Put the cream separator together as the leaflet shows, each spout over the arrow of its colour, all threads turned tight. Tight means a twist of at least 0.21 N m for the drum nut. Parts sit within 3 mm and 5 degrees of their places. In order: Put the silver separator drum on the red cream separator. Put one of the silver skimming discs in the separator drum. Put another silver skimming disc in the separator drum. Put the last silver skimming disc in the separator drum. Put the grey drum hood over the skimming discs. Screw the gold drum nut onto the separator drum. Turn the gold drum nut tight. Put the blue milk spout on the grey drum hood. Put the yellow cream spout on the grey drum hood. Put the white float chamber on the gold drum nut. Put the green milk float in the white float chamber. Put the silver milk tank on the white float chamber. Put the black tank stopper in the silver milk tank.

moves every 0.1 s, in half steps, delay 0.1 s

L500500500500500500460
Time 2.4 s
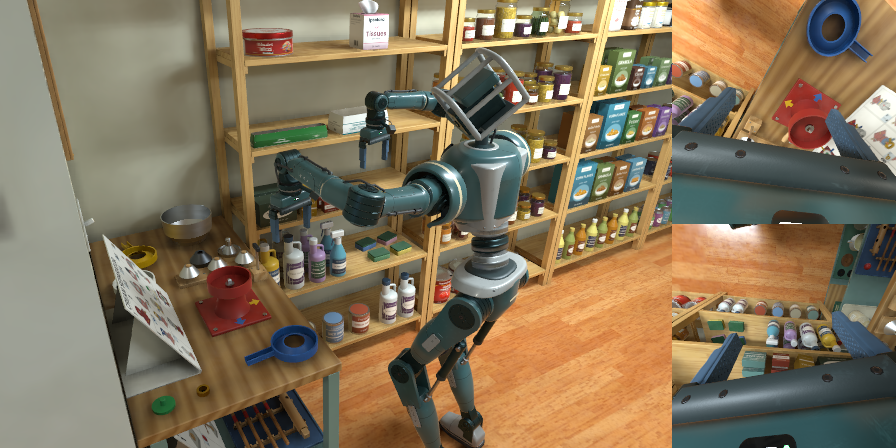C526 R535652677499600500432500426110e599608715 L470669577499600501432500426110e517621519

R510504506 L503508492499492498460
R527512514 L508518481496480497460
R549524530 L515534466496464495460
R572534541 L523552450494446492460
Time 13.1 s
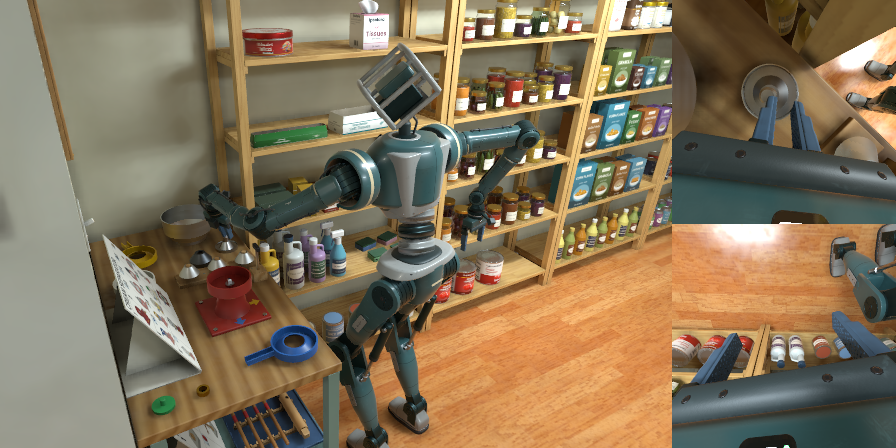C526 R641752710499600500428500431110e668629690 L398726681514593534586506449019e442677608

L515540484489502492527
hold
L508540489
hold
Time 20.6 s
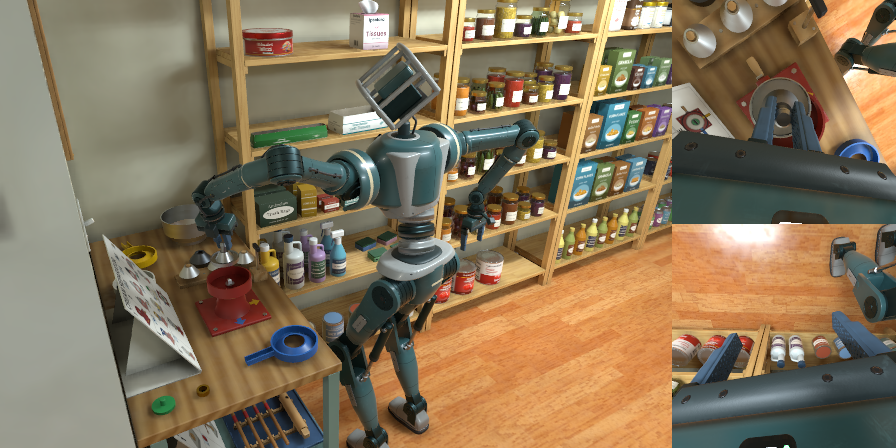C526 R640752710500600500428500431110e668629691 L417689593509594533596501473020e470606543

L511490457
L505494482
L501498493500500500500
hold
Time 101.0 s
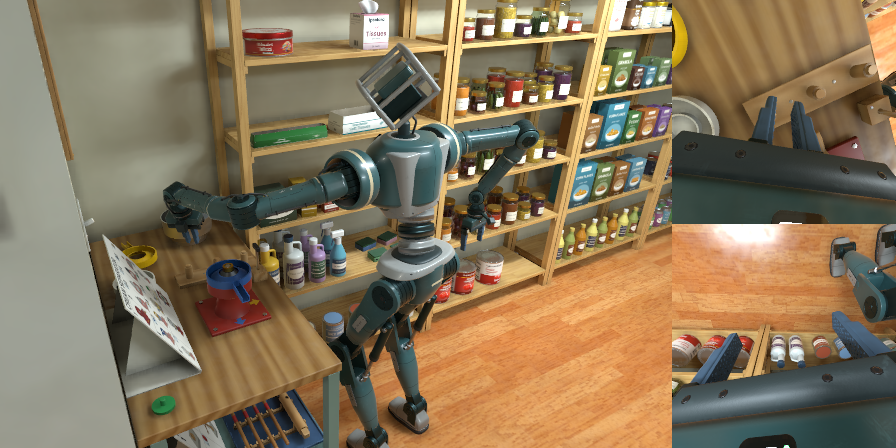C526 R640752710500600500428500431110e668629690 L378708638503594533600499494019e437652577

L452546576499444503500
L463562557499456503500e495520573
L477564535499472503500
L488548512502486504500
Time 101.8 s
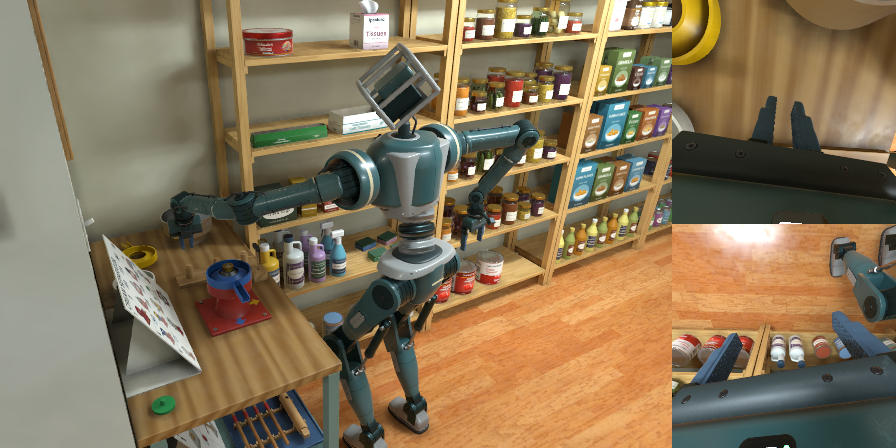C526 R640752710500600500428500431110e668629690 L366724657487594531592499540019e434660599

hold
B507504500
B521511500
B535518500
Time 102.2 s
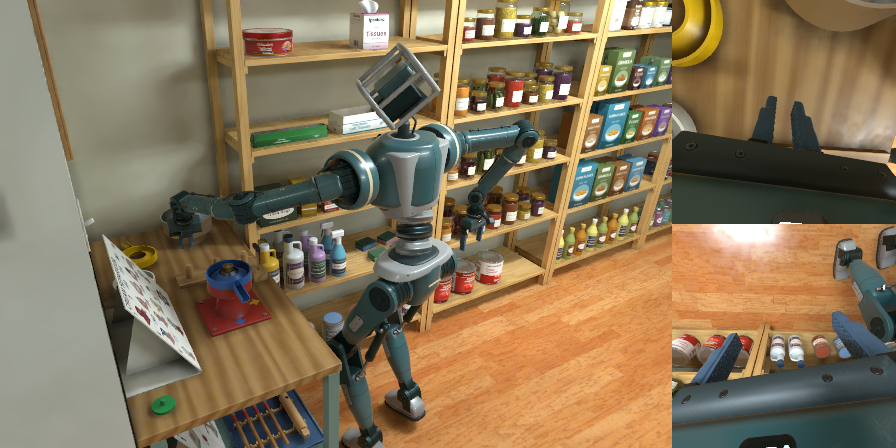C526 R637752711499600500428499431110e665629692 L363723657486594531592500540019e431660599

B545523501
L498504501 B548525501
B547524500
B540520500
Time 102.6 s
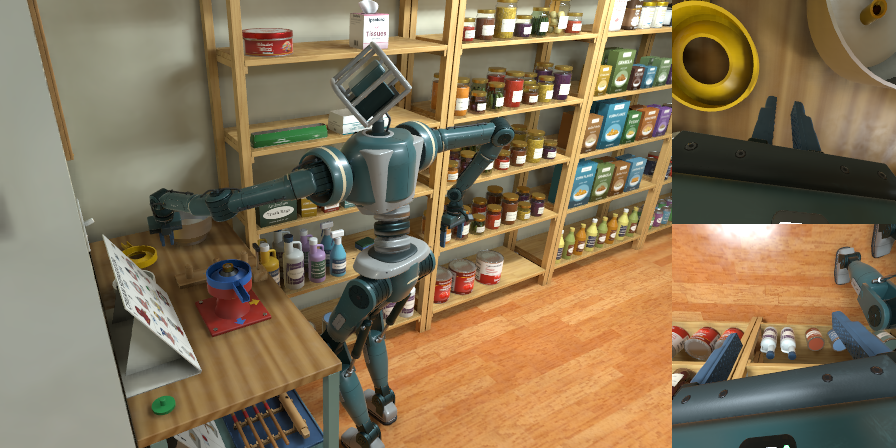C526 R616752718500600500428500431110e644629699 L341725665487594531592500540019e410660607

B528514500
B513507500
hold
hold
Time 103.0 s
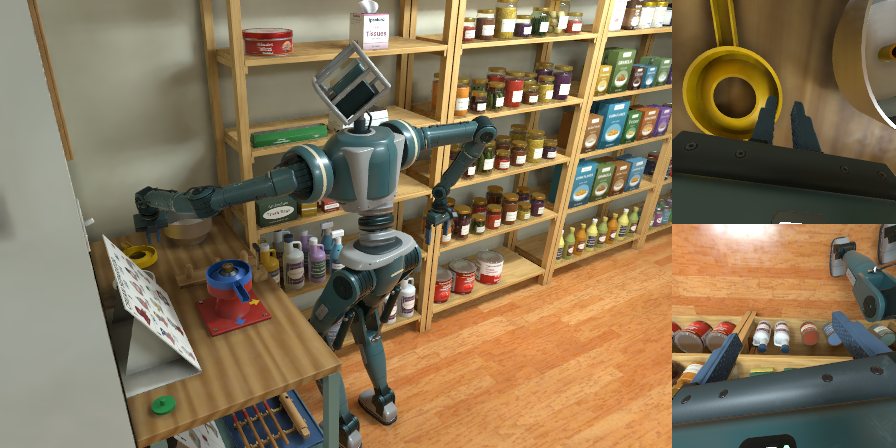C526 R607752721500600500428500431110e635629702 L333725668487594531592499540019e402660610

hold
hold
hold
hold
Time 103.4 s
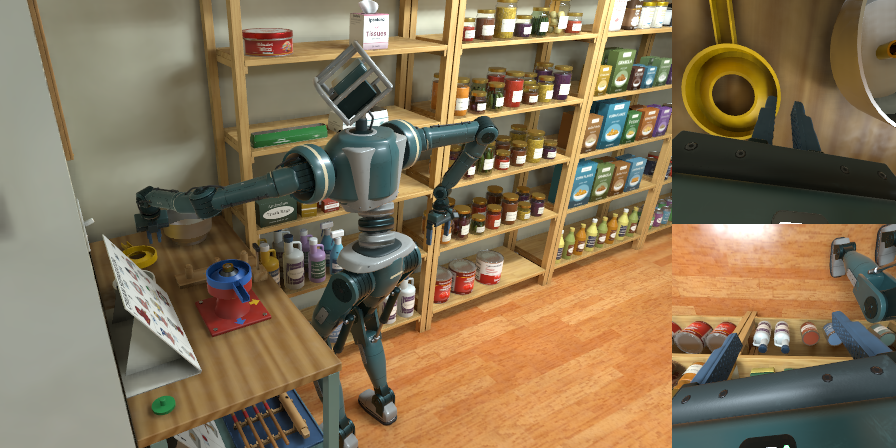C526 R608752721500600500428500431110e636629702 L333725667487594531592500540019e402660609

L496512502500498500500
L493528503500496500500
L493542503501496502500
L495546503501496502500
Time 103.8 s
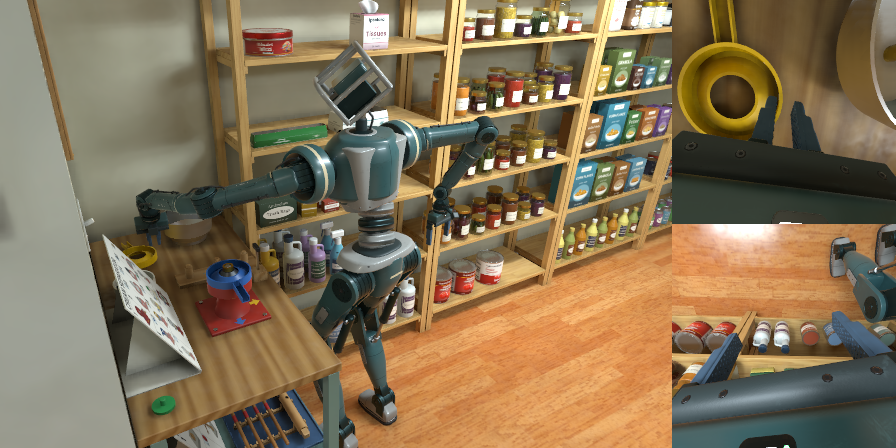C526 R608752721500600500428500431110e636629702 L332728668486594531591499541019e402661612

L498540501
L500528500
L500514500
hold
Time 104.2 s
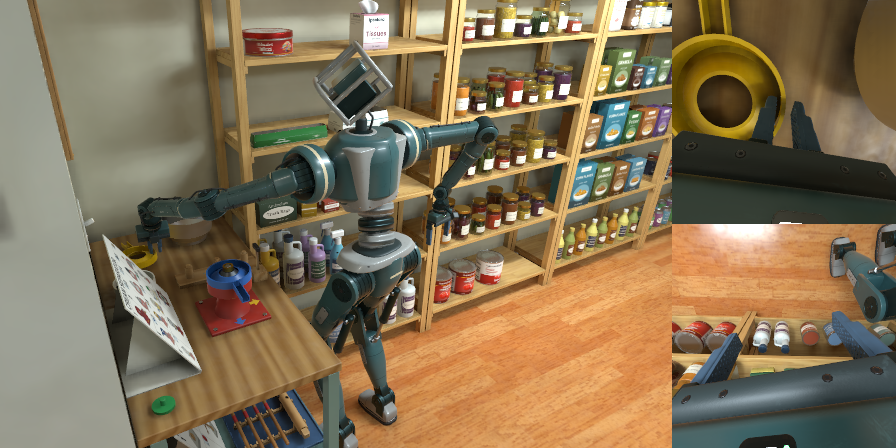C526 R608752721500600500428500431110e636629702 L332736668485594531590500543019e404665616

hold
L500500500500500500481
hold
hold
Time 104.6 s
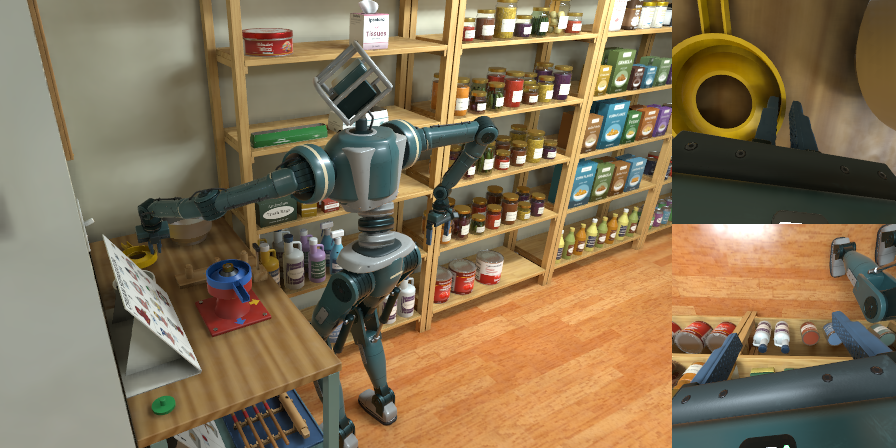C526 R608752721500600500428500431110e636629702 L332736668485594531590500543011e404665616

hold
hold
hold
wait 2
L500480500
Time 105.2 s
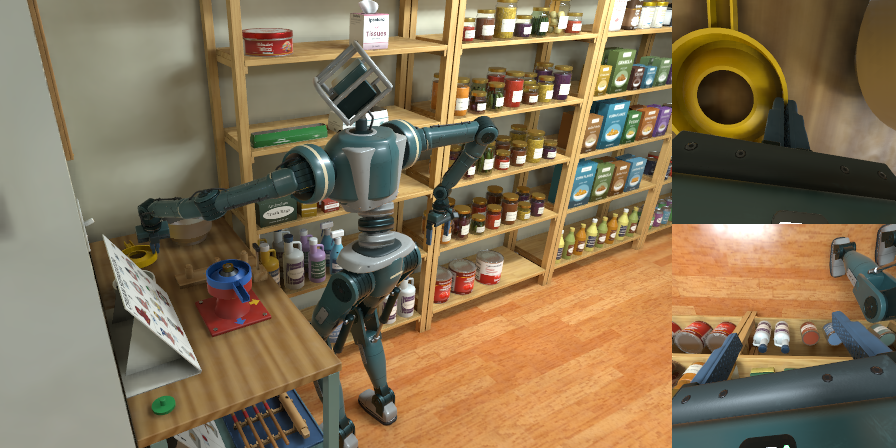C526 R608752721500600500428500431110e636629702 L332736668485594531590500543003e404665616

L505462496500502500500
L523450474500514500500
L548450446500528500500
L564454430500536500500
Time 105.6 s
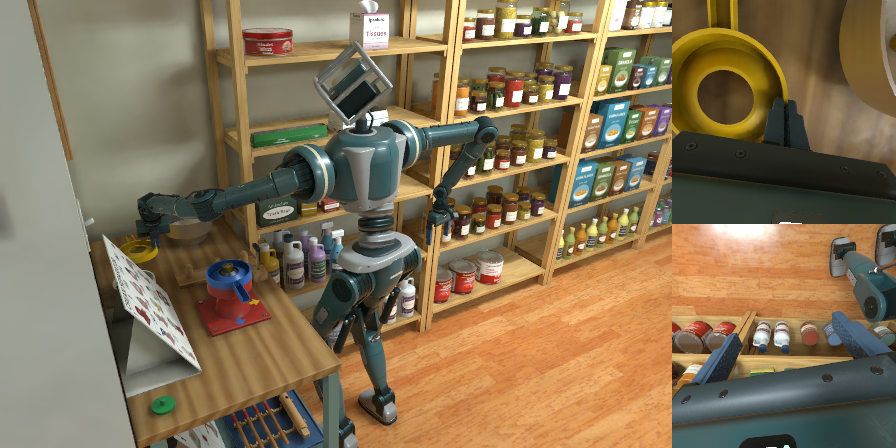C526 R608752721500600500428500431110e636629702 L337727662488594532594501533003e403661602

L571460425501538497500e517462386
L572462424501540497500
L572464422501540497500
L572464424501542497500
